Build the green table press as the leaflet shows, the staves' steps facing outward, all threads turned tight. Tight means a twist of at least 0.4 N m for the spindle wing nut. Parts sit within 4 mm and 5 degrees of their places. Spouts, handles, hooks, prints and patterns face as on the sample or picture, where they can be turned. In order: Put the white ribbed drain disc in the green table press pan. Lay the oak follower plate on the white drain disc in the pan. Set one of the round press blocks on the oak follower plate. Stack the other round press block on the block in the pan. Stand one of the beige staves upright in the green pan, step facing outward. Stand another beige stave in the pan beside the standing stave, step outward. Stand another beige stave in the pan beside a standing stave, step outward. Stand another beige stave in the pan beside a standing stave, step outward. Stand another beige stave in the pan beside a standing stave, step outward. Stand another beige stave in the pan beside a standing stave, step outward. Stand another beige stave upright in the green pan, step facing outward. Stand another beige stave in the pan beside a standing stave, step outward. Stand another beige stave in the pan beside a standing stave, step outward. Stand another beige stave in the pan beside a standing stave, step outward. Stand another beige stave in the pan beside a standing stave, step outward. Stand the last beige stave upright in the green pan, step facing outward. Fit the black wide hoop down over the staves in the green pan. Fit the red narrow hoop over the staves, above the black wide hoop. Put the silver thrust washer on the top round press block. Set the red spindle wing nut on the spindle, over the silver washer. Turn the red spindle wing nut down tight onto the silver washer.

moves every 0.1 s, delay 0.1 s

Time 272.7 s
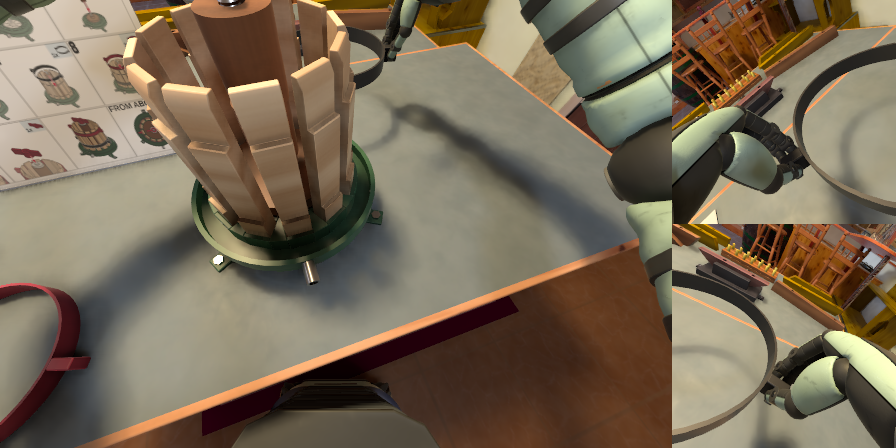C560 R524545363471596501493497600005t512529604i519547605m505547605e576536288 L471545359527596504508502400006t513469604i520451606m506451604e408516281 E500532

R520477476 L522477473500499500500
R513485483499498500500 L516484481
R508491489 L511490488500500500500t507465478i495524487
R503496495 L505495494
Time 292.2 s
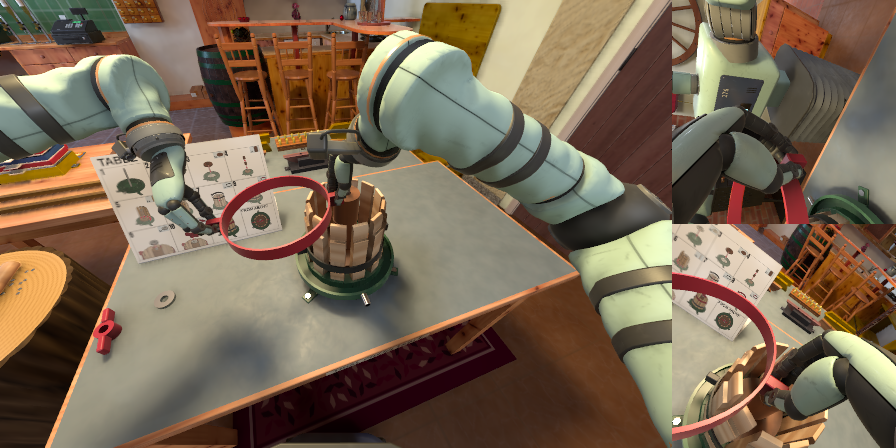C545 R501556327482598494477502597005t512528604i520546605m506546605e577546300 L451560314539592508477502597006t513469604i518451605m505451605e386527277 E500532

R538492534500496502500 L540487528501496500500
R538498534499496503500 L540492528501496501500
R535505531499496504500 L537498526501496502500
R531511526500497504500e518524489 L532504523501497502500
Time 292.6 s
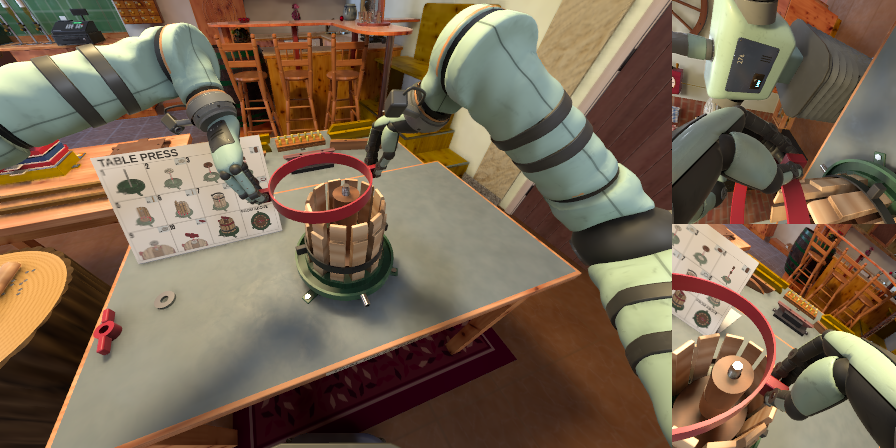C545 R518553341478597492471502596005t512528604i519546605m506546605e586552296 L469555325536593510471501596006t513469604i518451605m505451605e401525289 E500532

R522516518500498503500e514525490 L523510517
R514519512500499502500 L514515511501499500500
R505519507 L506517506t504465478i498520490m499520488
R500517503500500500500 L501516504501499499500
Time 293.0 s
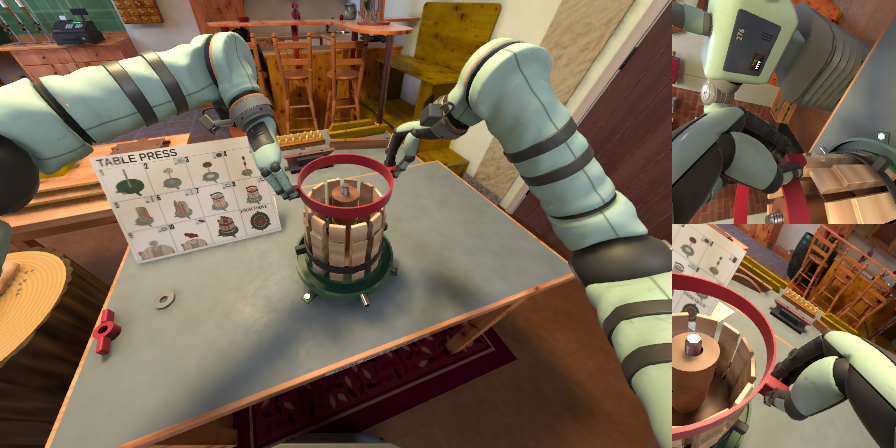C545 R527560347474596491469500595005t512528604i520546605m506546605e589561293 L479560331534593511469500595006t513469604i518451605m505451605e412526295 E500532

R498513501 L499512502
R498508501 L498508502i497518491
R498504501 L499505502
hold
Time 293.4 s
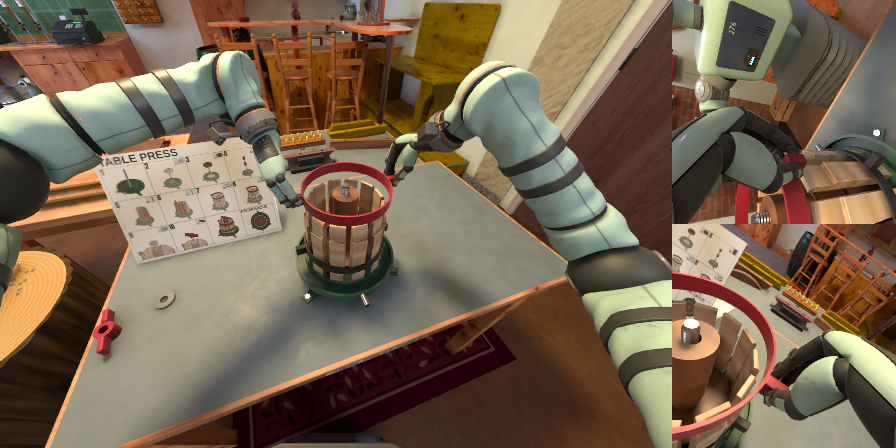C545 R528564348474596491469500595005t512528604i520546605m506546605e590565292 L479564332535593511468500595006t513469604i519451605m504451605e411529296 E500532

hold
R498501500 Li498519490
L498501501
R497503501 L497503501501500499500
R496505501 L497505502
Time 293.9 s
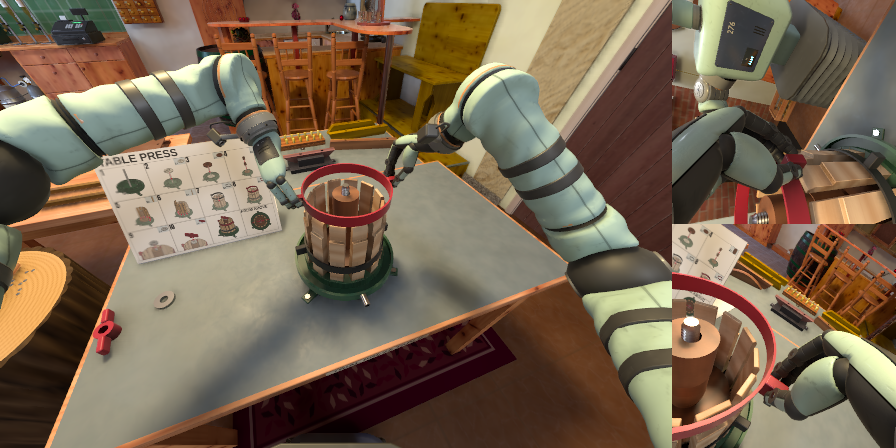C545 R528565348474596491469500595005t512528604i520546605m506546605e591565292 L479565331535593512468500595006t512469604i518451604m504451605e411529296 E500532

R496505501t507538477i495478488 L497505502
R497504501 L498504501
R498504501 L499505501
R498506501 L499506502
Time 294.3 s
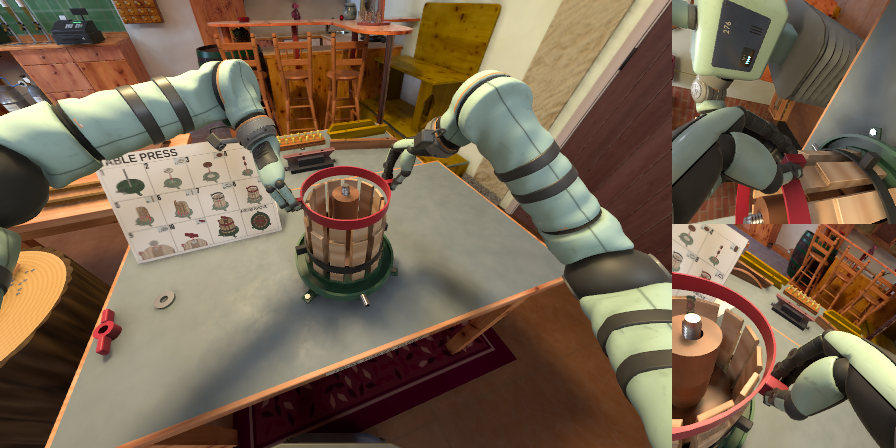C545 R527567348474596491469500595005t513528604i520546605m506546605e590566291 L478567331535593512468500595006t512469604i518451604m504451605e410530295 E500532

R498507501 L499507502
R498508500 L499508501
R498510500 L499510501
R498512501 L499512502
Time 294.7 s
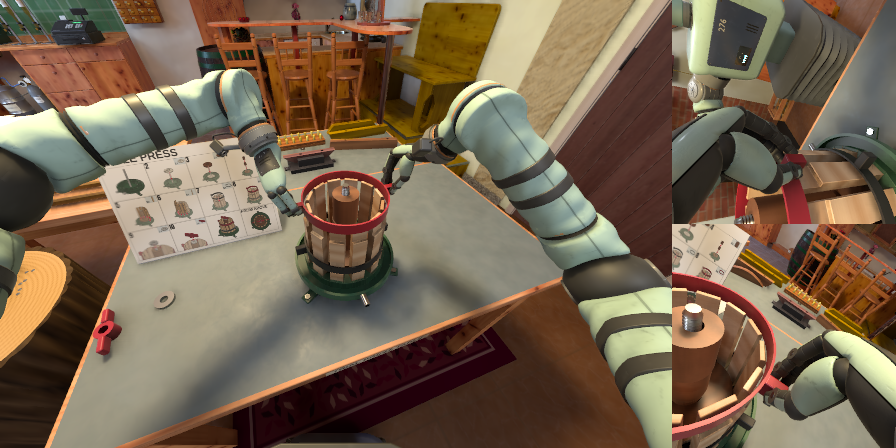C545 R527570348474596491469500595005t513528604i520546605m506546605e591568291 L478570331535593512468500595006t512469604i518451604m504451605e410532296 E500532

R498513501 L499513502
R498513501 L499513501
R498510501 L499510501
R498507500 L499507502
